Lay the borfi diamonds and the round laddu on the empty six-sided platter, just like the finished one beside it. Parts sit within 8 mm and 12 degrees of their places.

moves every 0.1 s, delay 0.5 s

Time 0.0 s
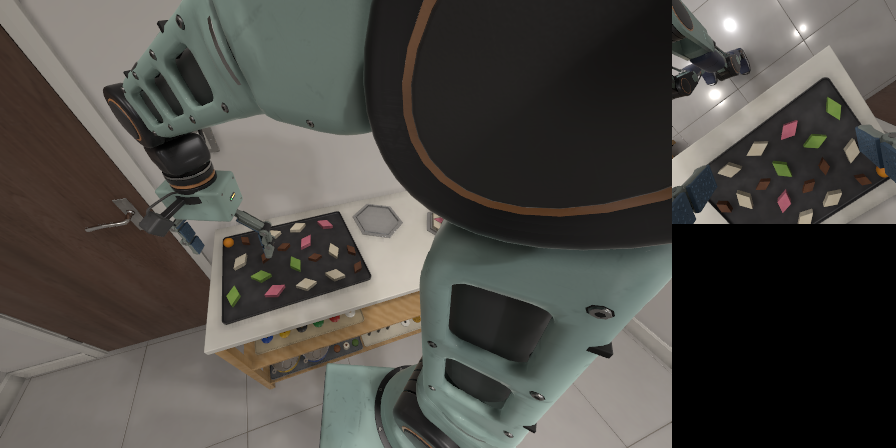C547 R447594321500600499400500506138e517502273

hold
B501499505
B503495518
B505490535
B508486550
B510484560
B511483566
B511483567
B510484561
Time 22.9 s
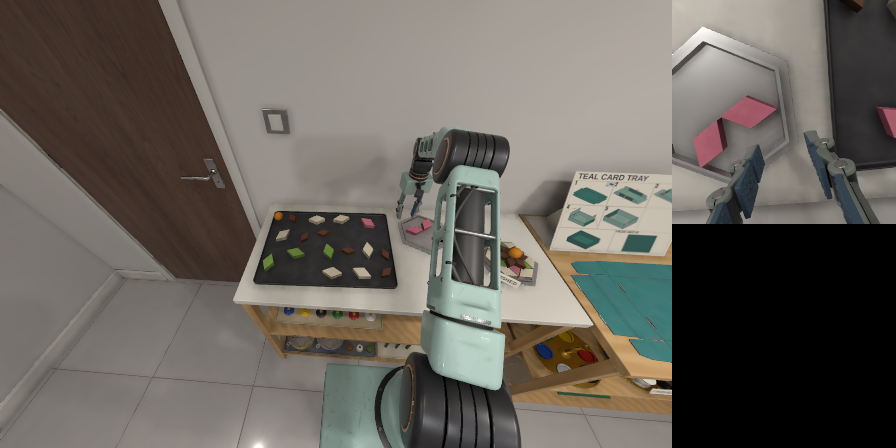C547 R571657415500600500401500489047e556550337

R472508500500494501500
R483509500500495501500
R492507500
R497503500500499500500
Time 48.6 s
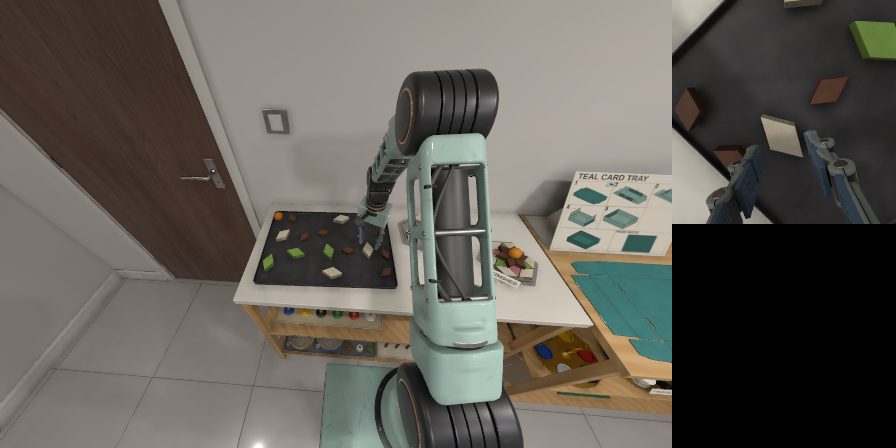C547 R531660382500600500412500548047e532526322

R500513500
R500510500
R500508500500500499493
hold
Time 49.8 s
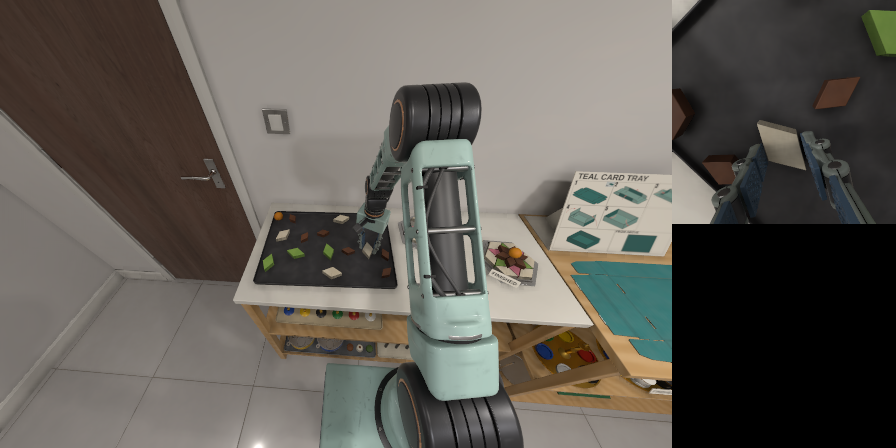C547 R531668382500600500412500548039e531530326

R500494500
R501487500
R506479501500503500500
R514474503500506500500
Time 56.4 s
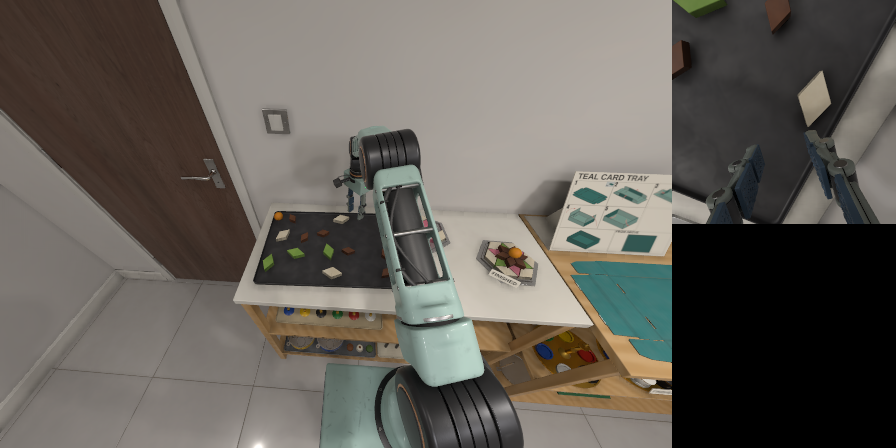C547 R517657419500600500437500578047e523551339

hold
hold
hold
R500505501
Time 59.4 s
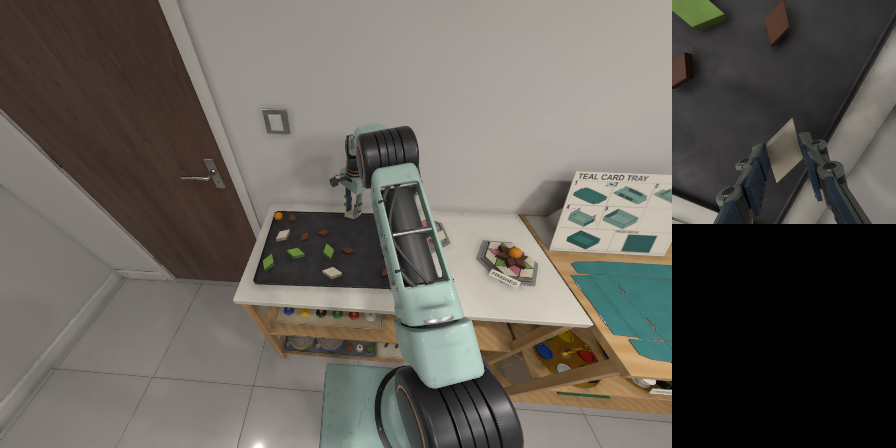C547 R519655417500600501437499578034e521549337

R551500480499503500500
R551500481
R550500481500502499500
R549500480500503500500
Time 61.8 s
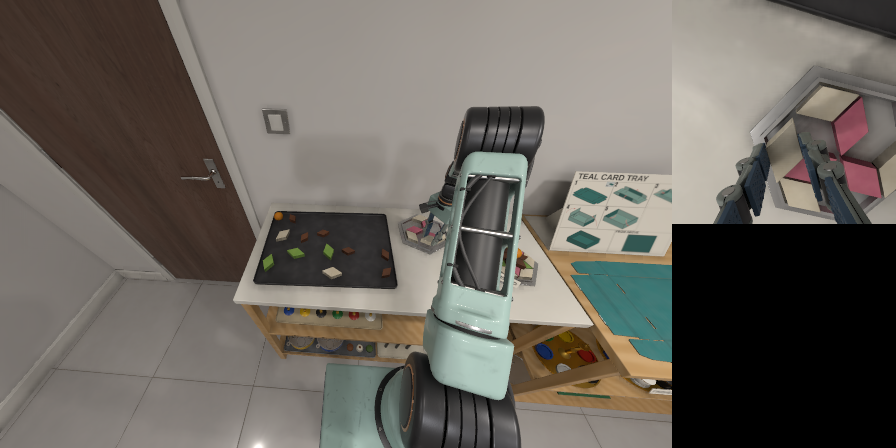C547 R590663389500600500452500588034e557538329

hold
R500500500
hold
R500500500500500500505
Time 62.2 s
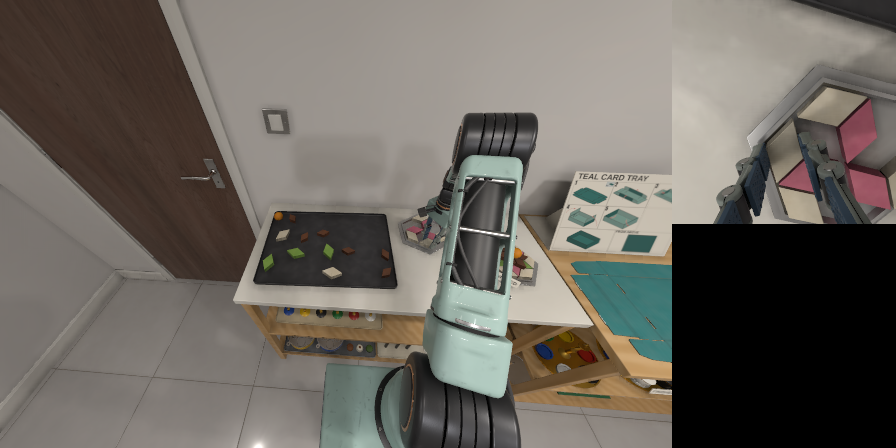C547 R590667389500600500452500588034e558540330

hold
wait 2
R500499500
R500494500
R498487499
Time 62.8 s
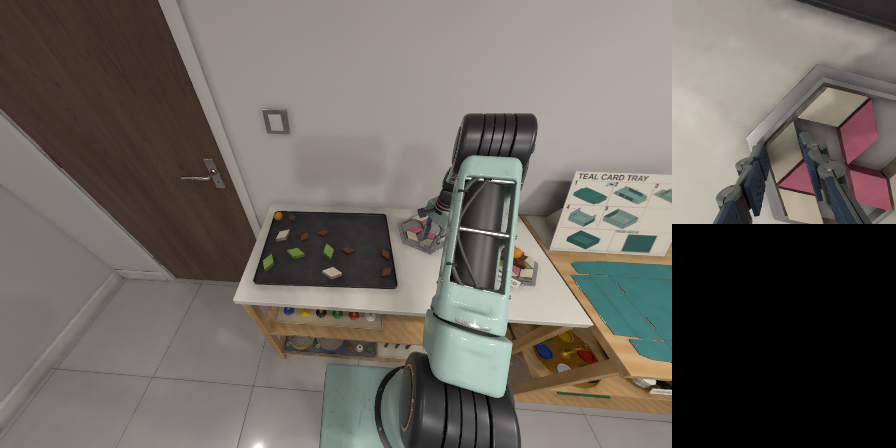C547 R590668389500600500452500588038e558541331

R488480496500501500500
R477478491500502500508
R463482487
R454489483500501500500
R449495481500501500500
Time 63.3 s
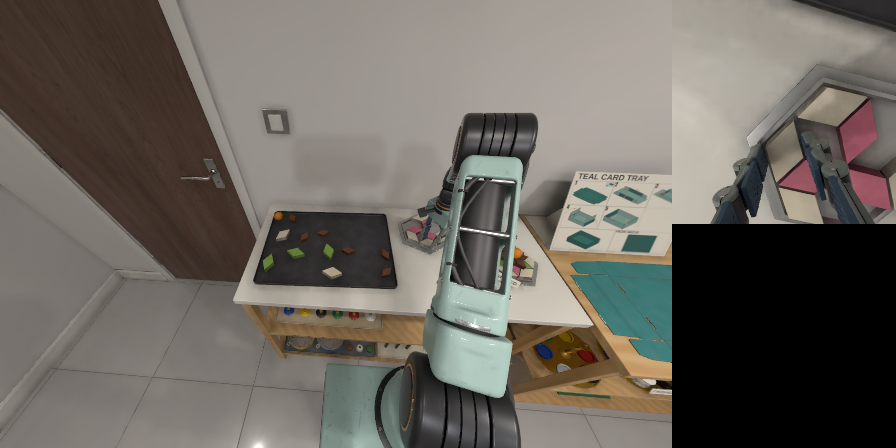C547 R590667389500600500452500588039e558540330

R448499481499501500500
R447500481499502500500
R448500481
R448500481500501501500
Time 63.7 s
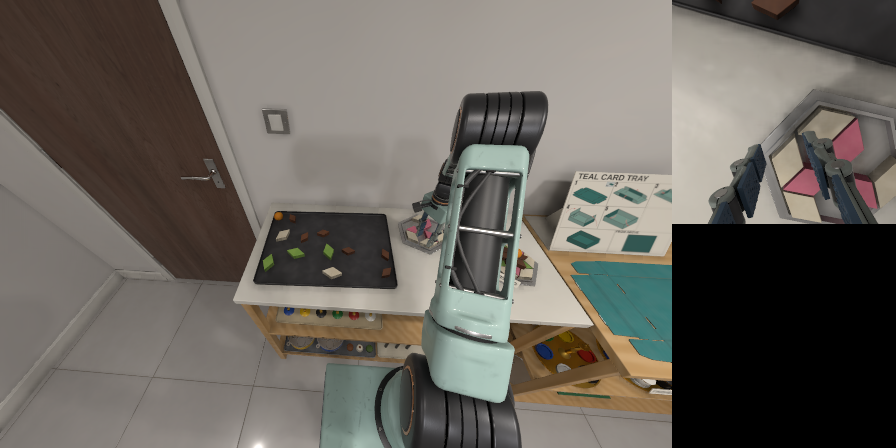C547 R581658386500600501454500589047e551531325

R448500481500501501500
R448500482
R448500481499502500500
R448500481
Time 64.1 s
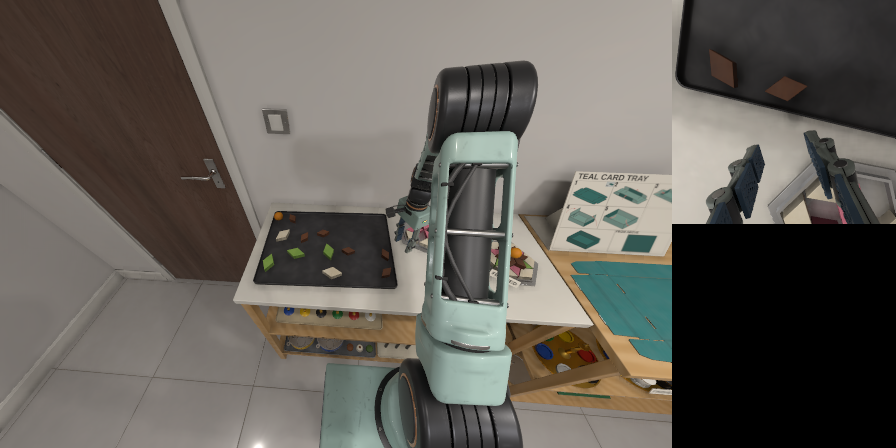C547 R558657377501600500456500590047e539523320

R449500481500501501500
R449500482500501501500
R452502482500502501500
R458504485
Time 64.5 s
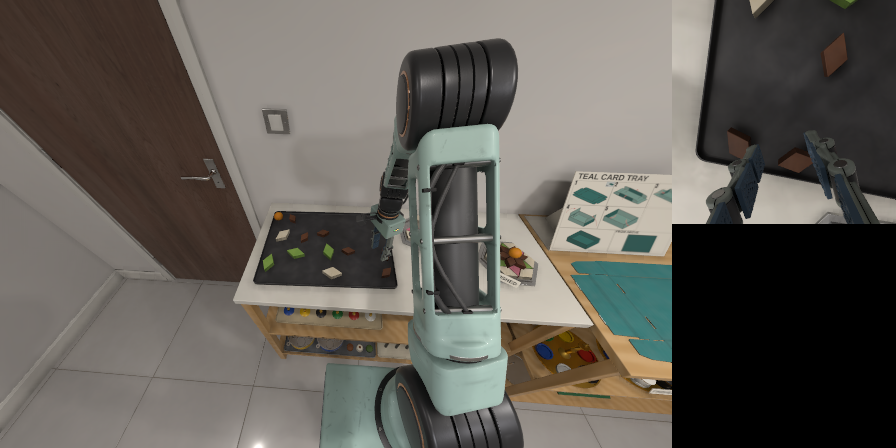C547 R535657369501600501457500590047e527519314

R466506488
R478507492500501500500
R488508496
R495505498500501501500
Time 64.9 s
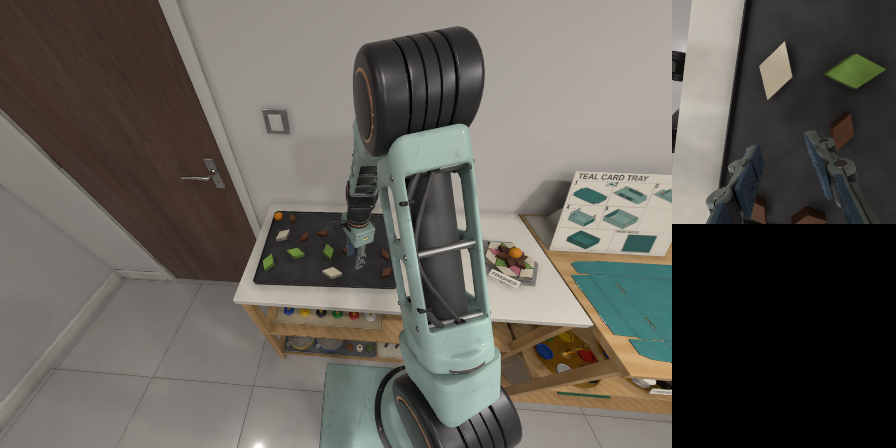C547 R516657361501600500459500591047e516517308

hold
hold
hold
R501502502
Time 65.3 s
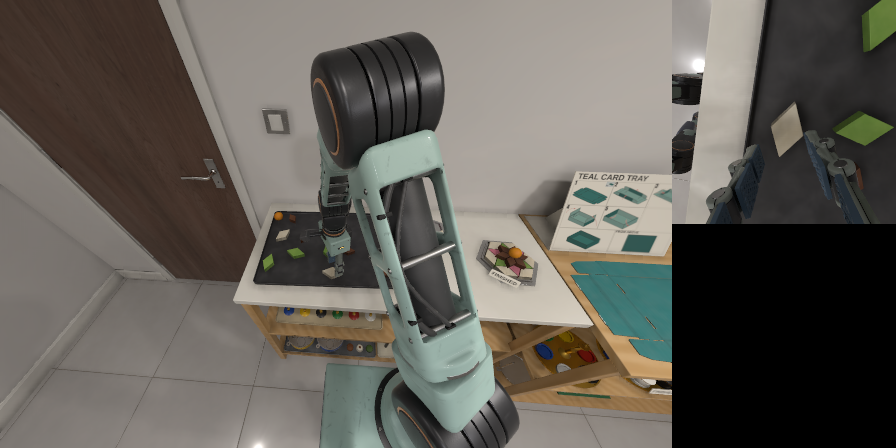C547 R498659355501600500461500592047e508518305

R501504504
R501507505499501500500
R500509504
R500511502
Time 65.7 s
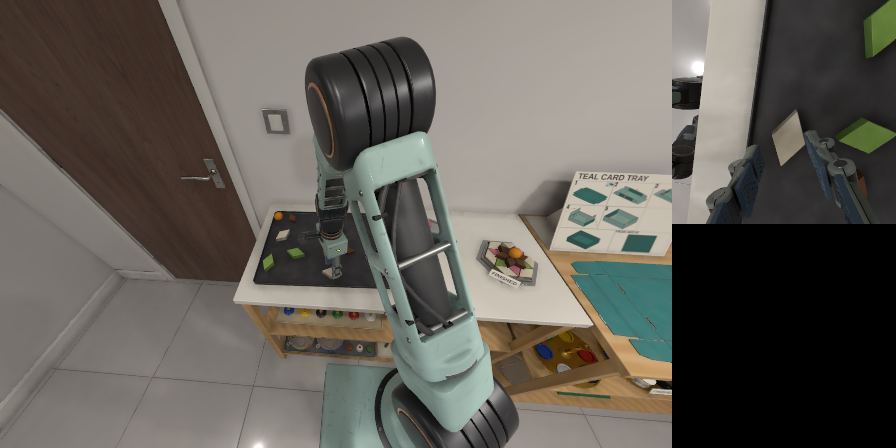C547 R497661355500600501462500592047e507518306

R500511500
R500508500
R500506500501500500493
hold
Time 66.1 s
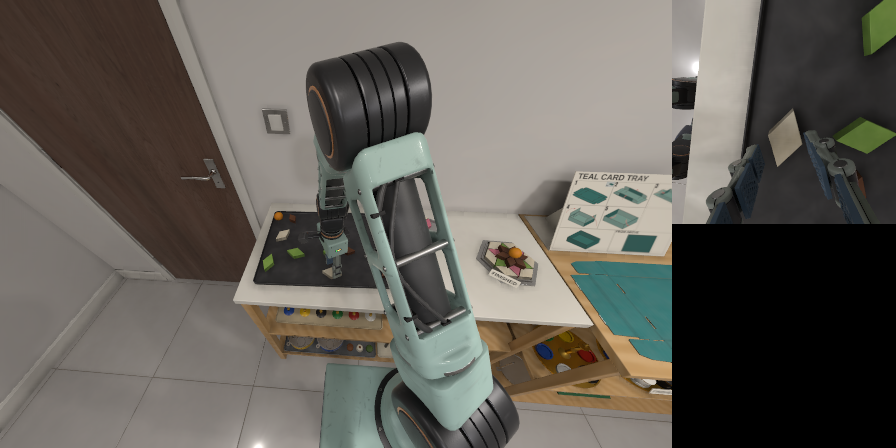C547 R497662356500600500462500593047e507520308

R500502500500500500500
hold
R500500500500500500492
hold
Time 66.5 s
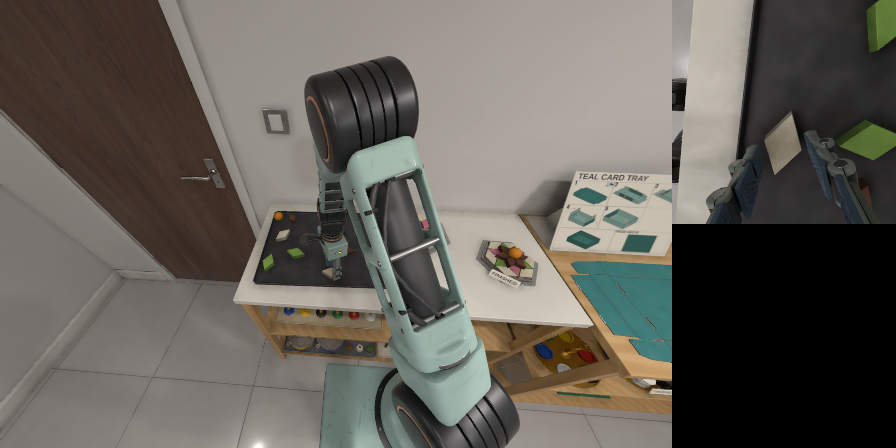C547 R497667356500600500463500593047e506522311

R500500500
hold
hold
hold
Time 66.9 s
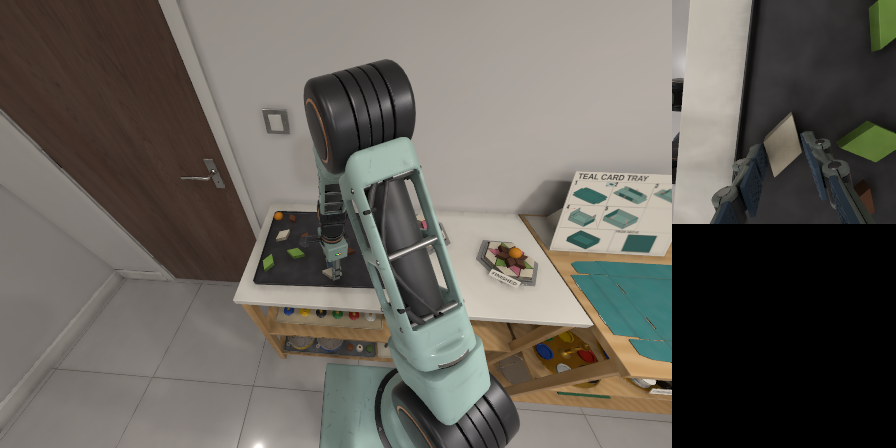C547 R497668356500600500463500593040e506523311

R500493500e505496497
R501485501500499500500
R508476505500494500500
R515472511500489500500
R528476521499486500500
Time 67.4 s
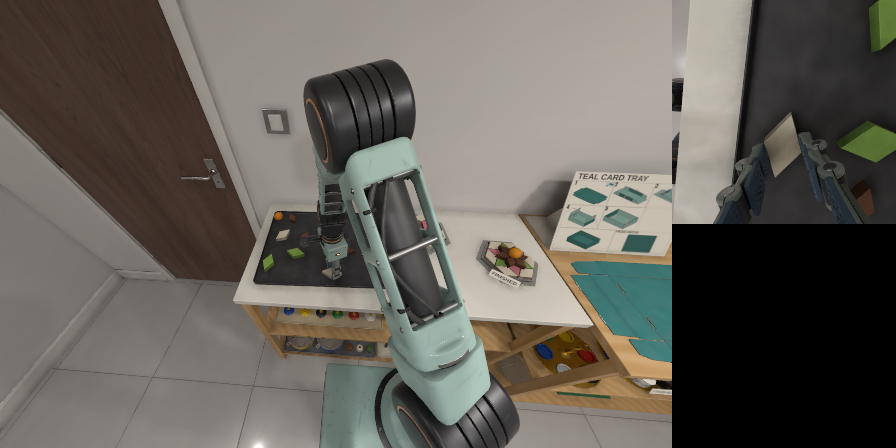C547 R497668356500600500463500593034e506523311

R539485529499484500500
R545493533500483500500
R546498533500483500500
R545500534500484500500
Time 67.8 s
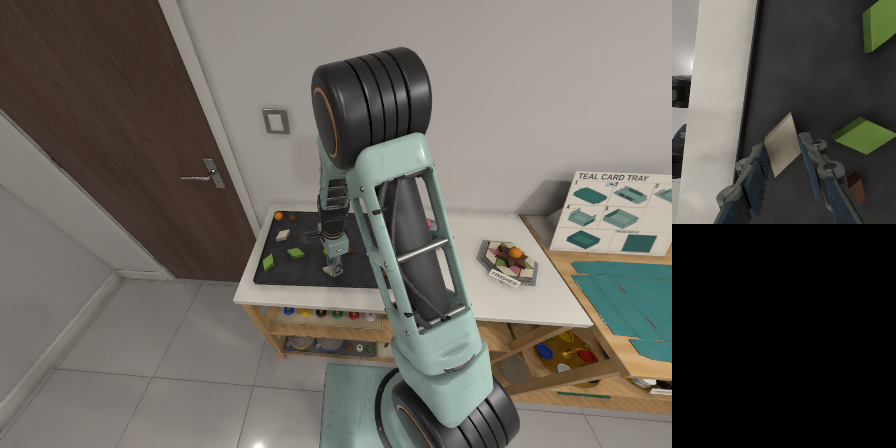C547 R499662357500600500459500591034e509519309

R546500534500484499500
R545500534500484499500
R545500534500483500500
R546501534500483500500
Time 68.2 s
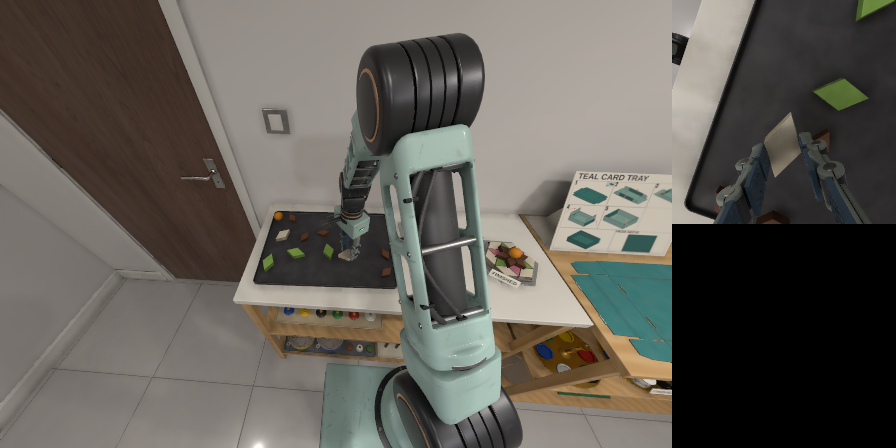C547 R514654369500600500439500579034e520518311

R546500534501484500500
R545500533501484500500
R545500533501484500500
R545502533501483499500
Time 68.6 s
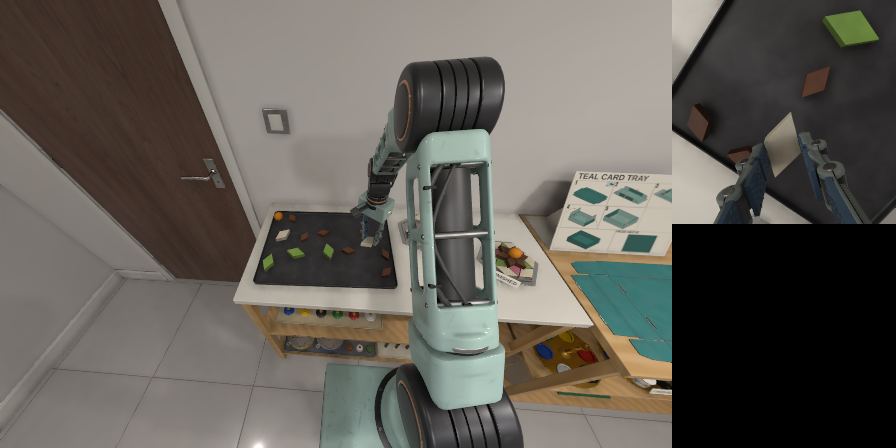C547 R533654383500600499422500562034e531524320

R542504532500483499500
R536506527500484500500
R529509522501484500500
R519511514501486500500
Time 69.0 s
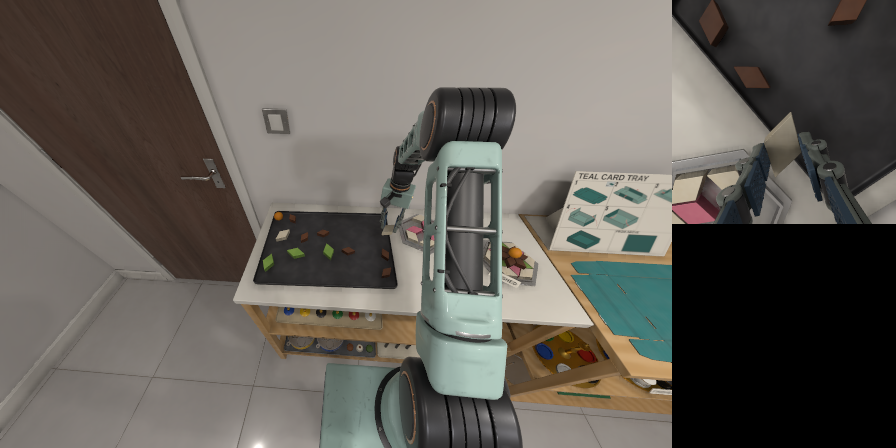C547 R553654398500600499409500541034e544533328

R508511507501490499500
R503507503501495499500
hold
hold
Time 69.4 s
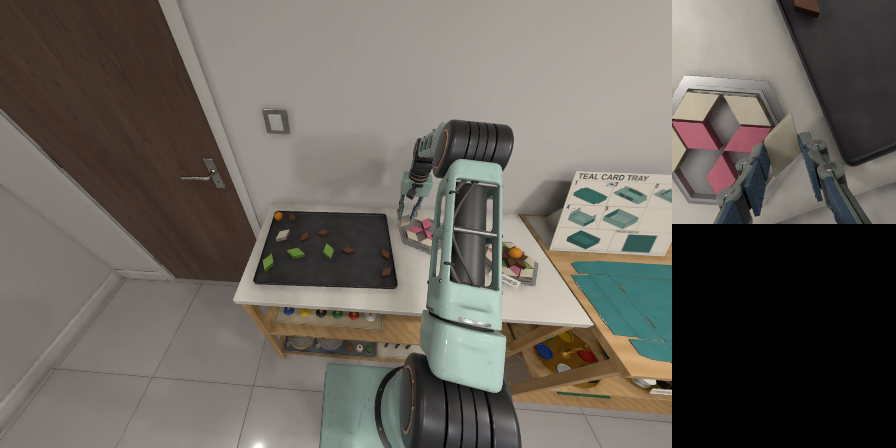C547 R570655410500600499402500520034e555547335

hold
R499503500
R499506500500502500500
R499510500
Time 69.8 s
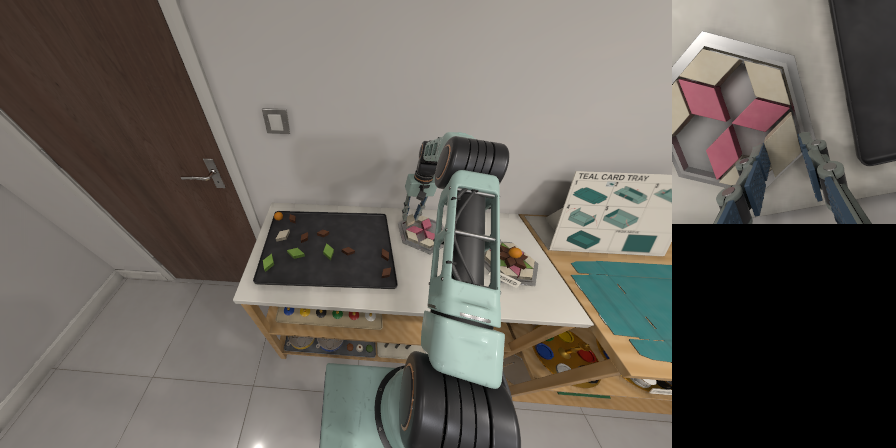C547 R577660415500600500400500501034e559554338

R500512500
R500512500
R500510500
R500507500
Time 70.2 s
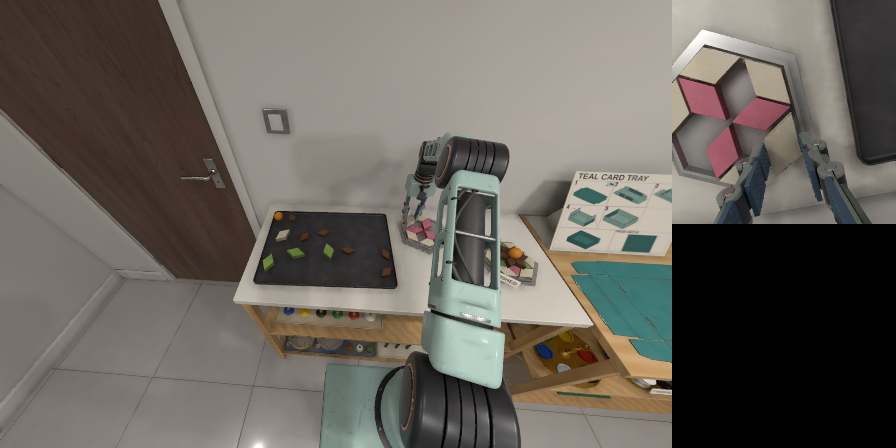C547 R577660415500600500400500501034e558554338

R500505500
R500503500
hold
hold
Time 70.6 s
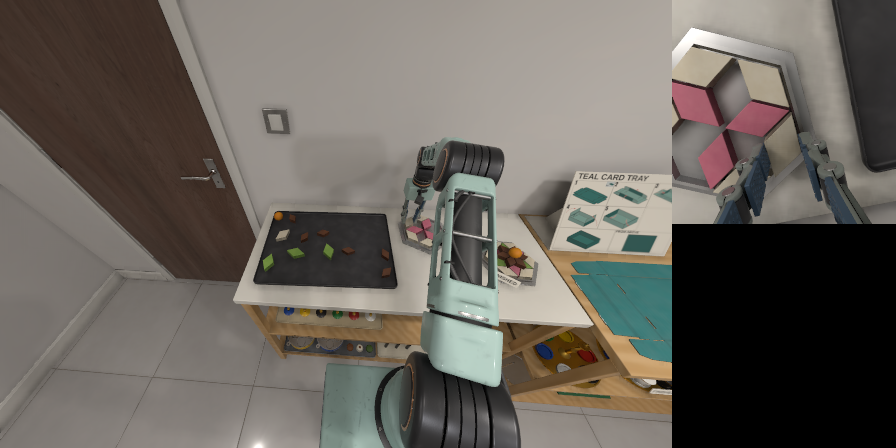C547 R577665415500600500400500503034e559556339

R500501500500500500505
hold
hold
hold
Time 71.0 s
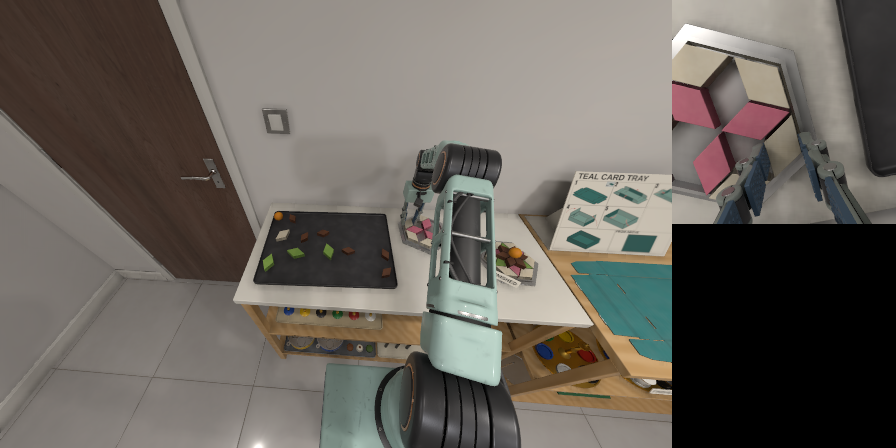C547 R577667415500600500400500503034e559558339

R500496500
R500490500
R494484499
R483479498500501500500
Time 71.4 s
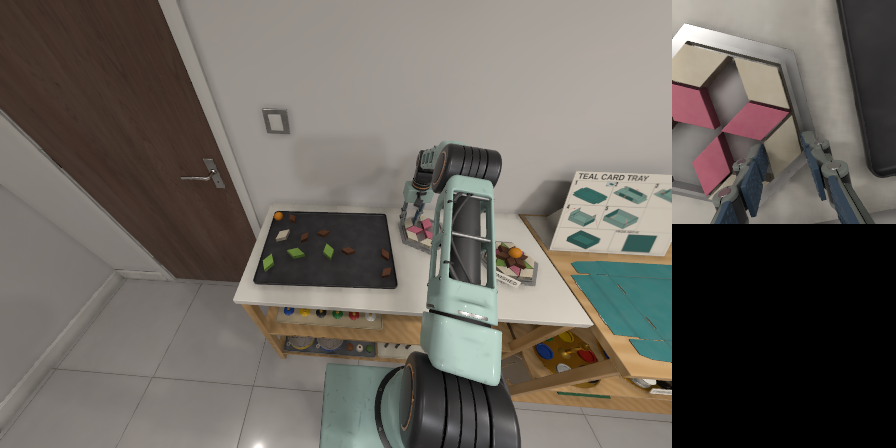C547 R577668415500600500400500503039e559558339

R469479497500502500508
R457484495500502500500
R449492493500502500500
R446497493500502500500
R446499493500502500500
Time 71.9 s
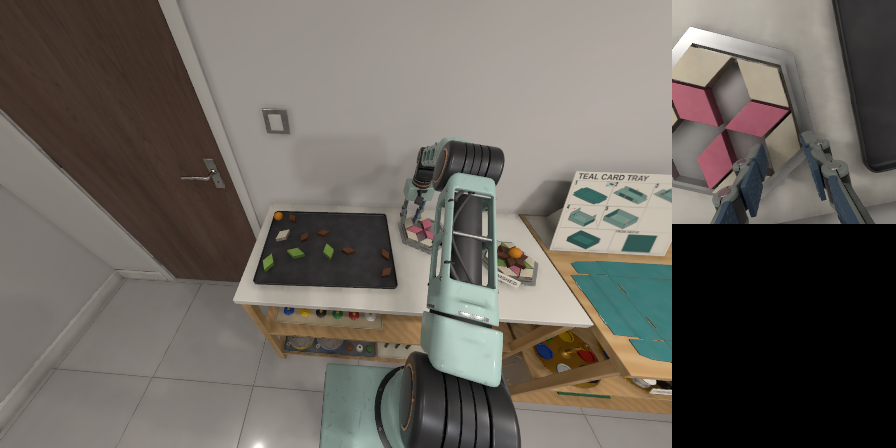C547 R576664415500600500400500503039e558555338

R445500494500502501500
R445500494499502501500
R446500494499502500500
R446500493500503500500
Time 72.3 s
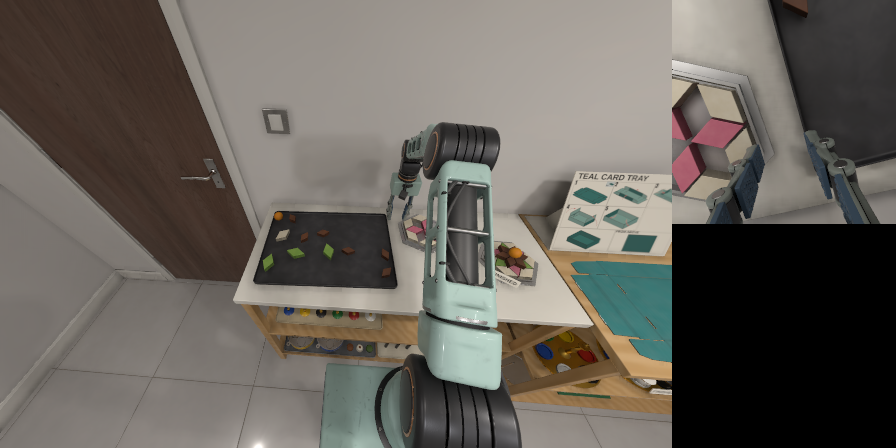C547 R559657413500600501400500506047e549546336

R447500493
R447500493500502501500
R446500494500502501500
R447500494500502500500
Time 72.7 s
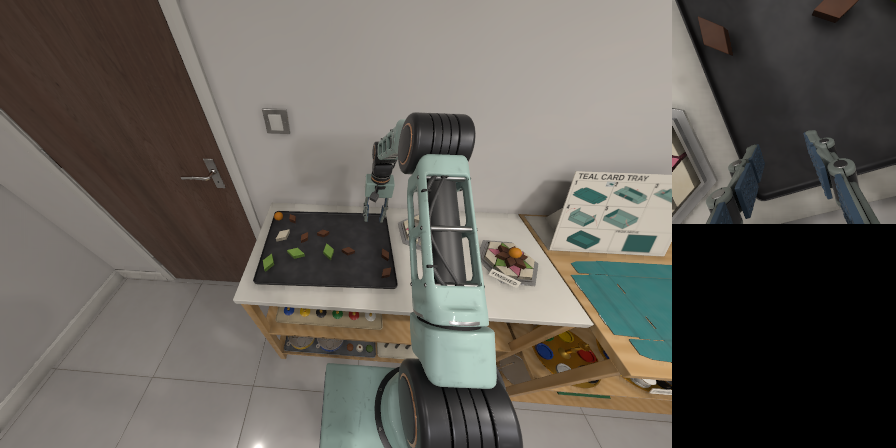C547 R538657411500600501400500509047e537542335

R446500493500502500500
R445500493500502501500
R446500494500502501500
R446500494500502500500
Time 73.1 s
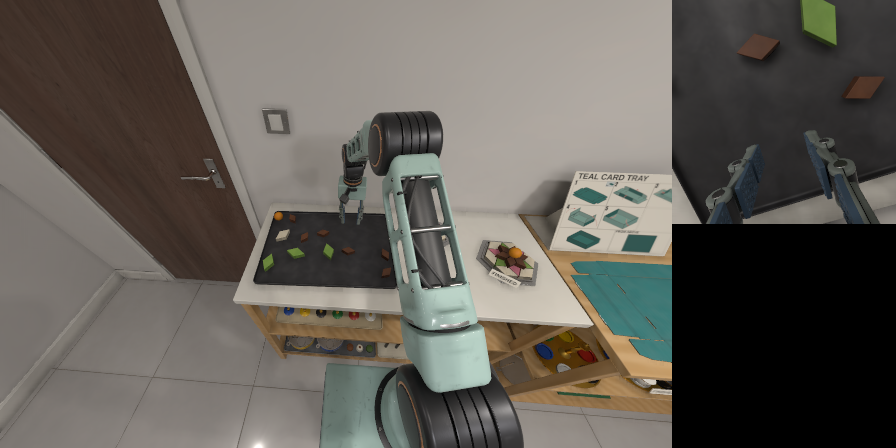C547 R512657407500600500401500512047e524541333

R446501493500502500500
R446501493500502501500
R449501494500502501500
R453503495501502500500
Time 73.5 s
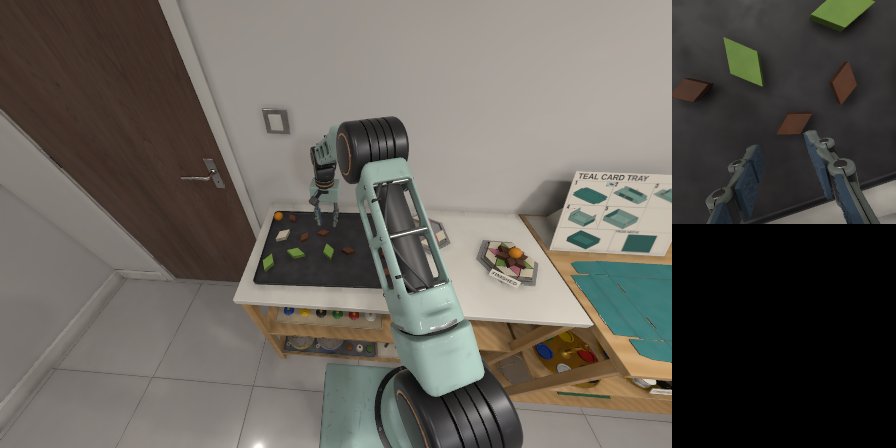C547 R491657405501600500401501515047e512543332

R461505495501502500500
R472507496500502501500
R484508498500502501500
R492507500
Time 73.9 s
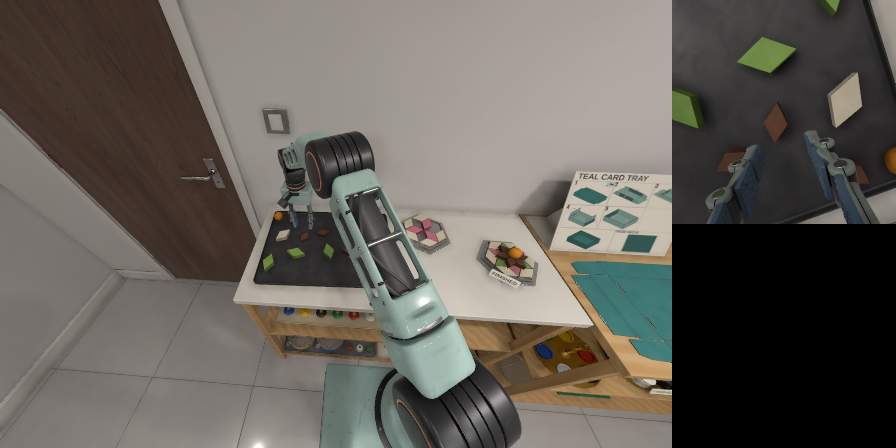C547 R465657401500600500402501519047e500549331

hold
R500500500
hold
hold
